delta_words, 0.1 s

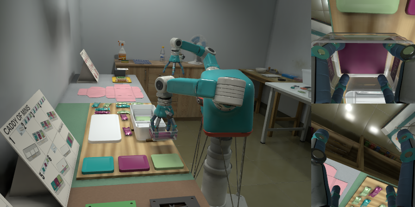R 151 330 1868, -1 100 0, -12 0 -99, 126, tips 0 -73 123, 72 0 123, 0 72 123, -72 0 123. L 55 448 1033, 0 100 0, -54 0 -84, 81, tips 0 49 124, 46 0 125, 0 -46 125, -47 0 125. Base. Camera 1323, 2 30 95, 100 -5 0

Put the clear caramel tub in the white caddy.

R right 0 L left 10 up 29 away 28 tipaway 0 open 45t500528493i536500488m500464488r470500491 B500500500
